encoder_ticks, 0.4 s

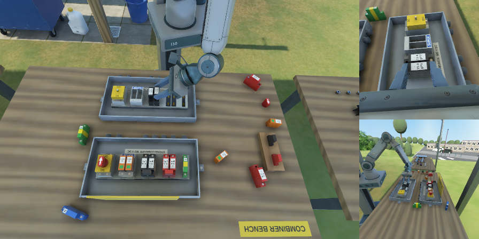R joints -5 38 -16 112 129 -54 139, 474 -224 70, -23 -72 -65, -95 31 0, 41. Torso joints 504. Base. Camera 862 -293 606, -42 18 -89, 31 95 5
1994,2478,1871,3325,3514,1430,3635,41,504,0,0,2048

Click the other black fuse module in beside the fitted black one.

1996,2495,1872,3322,3512,1440,3644,31,504,0,0,2048
